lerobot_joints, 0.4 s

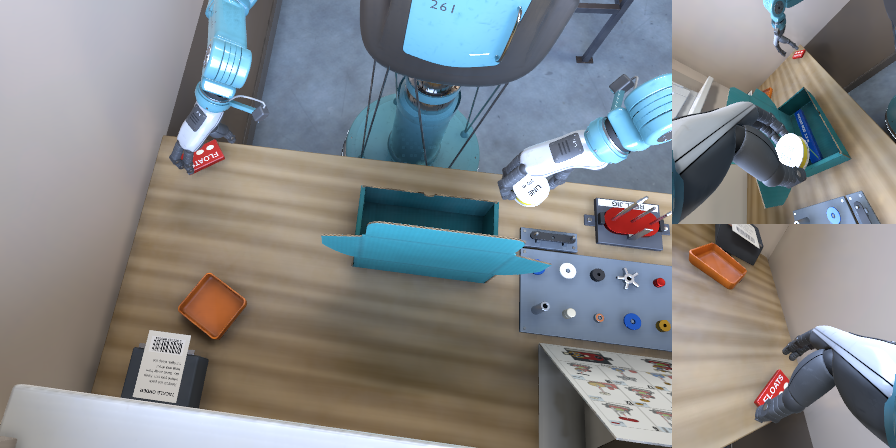R joints 1 44 10 125 18 -96 53, 404 -448 82, -6 0 -100, 73 -68 -5, 89, tips 15 -5 124, 21 99 126, 4 99 125. L joints 114 53 -103 120 99 -51 -12, 446 137 234, 8 8 -99, -26 96 6, 51, tips 15 -13 125, 21 -78 125, 4 -78 125. Torso joints 269. Base. Camera 820 -118 969, -33 -6 -94, -17 99 0
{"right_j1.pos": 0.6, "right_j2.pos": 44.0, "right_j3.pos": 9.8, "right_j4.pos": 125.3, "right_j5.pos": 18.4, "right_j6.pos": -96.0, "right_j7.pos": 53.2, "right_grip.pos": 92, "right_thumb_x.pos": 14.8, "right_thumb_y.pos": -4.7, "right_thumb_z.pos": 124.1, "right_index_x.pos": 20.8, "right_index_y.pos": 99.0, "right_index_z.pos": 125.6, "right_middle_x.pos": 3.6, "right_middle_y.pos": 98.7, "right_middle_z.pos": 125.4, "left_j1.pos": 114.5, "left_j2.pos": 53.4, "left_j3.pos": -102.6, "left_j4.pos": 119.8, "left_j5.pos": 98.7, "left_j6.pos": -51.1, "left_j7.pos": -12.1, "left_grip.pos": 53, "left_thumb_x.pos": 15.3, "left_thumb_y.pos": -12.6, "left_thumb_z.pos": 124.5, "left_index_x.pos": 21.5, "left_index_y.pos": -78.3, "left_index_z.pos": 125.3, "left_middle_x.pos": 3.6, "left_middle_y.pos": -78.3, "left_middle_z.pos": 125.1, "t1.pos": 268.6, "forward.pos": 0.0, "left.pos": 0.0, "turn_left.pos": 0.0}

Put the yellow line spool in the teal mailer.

{"right_j1.pos": -8.6, "right_j2.pos": 39.9, "right_j3.pos": 16.5, "right_j4.pos": 122.4, "right_j5.pos": 12.5, "right_j6.pos": -87.5, "right_j7.pos": 56.9, "right_grip.pos": 99, "right_thumb_x.pos": 15.6, "right_thumb_y.pos": -12.0, "right_thumb_z.pos": 123.3, "right_index_x.pos": 20.8, "right_index_y.pos": 106.0, "right_index_z.pos": 124.6, "right_middle_x.pos": 3.7, "right_middle_y.pos": 105.9, "right_middle_z.pos": 125.3, "left_j1.pos": 103.8, "left_j2.pos": 41.4, "left_j3.pos": -105.4, "left_j4.pos": 114.7, "left_j5.pos": 89.6, "left_j6.pos": -40.3, "left_j7.pos": -15.2, "left_grip.pos": 38, "left_thumb_x.pos": 16.3, "left_thumb_y.pos": -32.4, "left_thumb_z.pos": 121.6, "left_index_x.pos": 21.0, "left_index_y.pos": -66.2, "left_index_z.pos": 123.4, "left_middle_x.pos": 3.9, "left_middle_y.pos": -70.3, "left_middle_z.pos": 123.4, "t1.pos": 267.9, "forward.pos": 0.3, "left.pos": 0.2, "turn_left.pos": 0.0}
